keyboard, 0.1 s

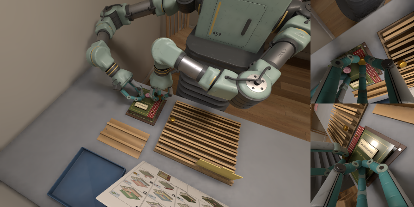R -55 538 427, 68 67 -30, -62 74 27, 0, tips 0 -9 146, 7 3 147, -6 3 146. L 33 531 425, 0 100 0, 91 0 -41, 15, tips 0 15 147, 13 -8 146, -14 -7 146. Base. Camera 588, 2 81 59, 100 -2 0

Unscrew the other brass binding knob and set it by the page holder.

L> e13 thumb 0 1 0 index 2 -1 0 middle -2 -1 0
